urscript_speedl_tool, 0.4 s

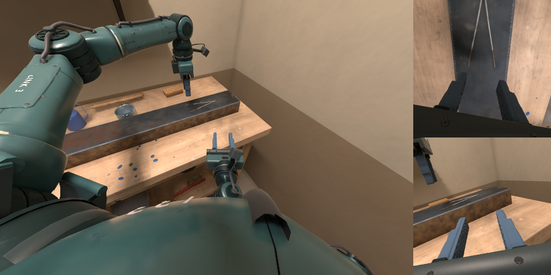R 58 366 331, 3 0 100, 100 -2 -3, 44. L -82 298 536, -1 100 1, 24 1 -97, 46. Camera 1340, 0 75 67, 100 0 0

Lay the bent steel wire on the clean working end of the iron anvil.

speedl(in_tool([0.000, 0.000, 0.000, 0.00, 0.00, 0.00]), a=5) # right
rq_move(154) # right
speedl(in_tool([-0.002, 0.007, -0.012, 0.00, 0.00, 0.00]), a=5) # left
rq_move(116) # left
